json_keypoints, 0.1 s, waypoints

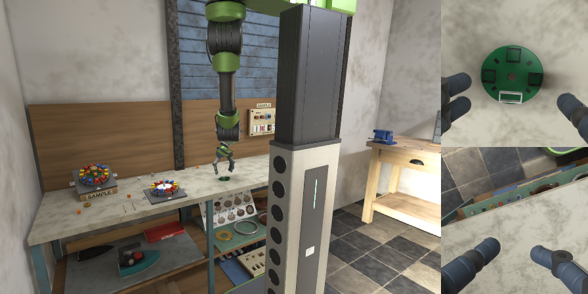R 267 -479 297, 0 0 -100, 24 97 1, 66, tips 0 -21 146, 12 104 128, -12 21 147. L 456 13 55, 0 -1 -100, 3 100 -1, 75, tips 0 47 145, 12 -45 147, -12 -46 147. Base. Camera -701 689 519, 85 -48 -23, -50 -87 -1
{"right": {"points": [267.0, -479.3, 417.4, 256.8, -520.6, 297.2, 277.9, -436.8, 297.6], "thumb": [0.0, -21.2, 145.6], "index": [11.5, 103.7, 128.1], "middle": [-11.5, 21.0, 147.0]}, "left": {"points": [455.4, 13.8, 174.9, 456.9, 60.2, 54.5, 454.5, -34.9, 55.4], "thumb": [0.0, 46.6, 145.5], "index": [11.5, -45.3, 146.7], "middle": [-11.5, -45.9, 146.7]}, "base": [0.0, 0.0, 0.000]}

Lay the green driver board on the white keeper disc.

{"right": {"points": [267.0, -478.5, 417.3, 257.2, -519.5, 297.1, 277.6, -436.2, 297.6], "thumb": [0.0, -21.4, 145.8], "index": [11.5, 104.0, 128.4], "middle": [-11.5, 20.9, 147.0]}, "left": {"points": [453.2, 13.5, 152.3, 454.7, 59.0, 31.4, 453.8, -36.3, 33.1], "thumb": [0.0, 46.3, 145.5], "index": [11.5, -45.7, 146.7], "middle": [-11.5, -45.6, 146.7]}, "base": [0.1, 0.1, 0.000]}
